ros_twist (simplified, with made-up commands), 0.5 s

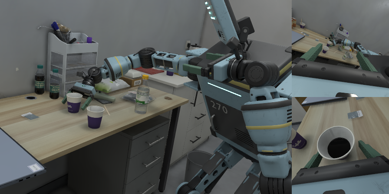R 565 -575 38, 69 41 -60, 52 -86 0, 110. L 410 62 407, 15 -99 -7, -95 -17 28, 110. Camera 1060 691 547, -57 -77 -30, -82 55 14

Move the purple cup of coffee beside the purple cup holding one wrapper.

right_twist: {linear: {x: 0.006, y: 0.014, z: 0.008}, angular: {x: 0.01, y: -0.01, z: -0.01}}
right_gripper: {position: 0.104}
left_twist: {linear: {x: 0.000, y: 0.000, z: 0.000}, angular: {x: 0.00, y: 0.00, z: 0.00}}
left_gripper: {position: 0.110}
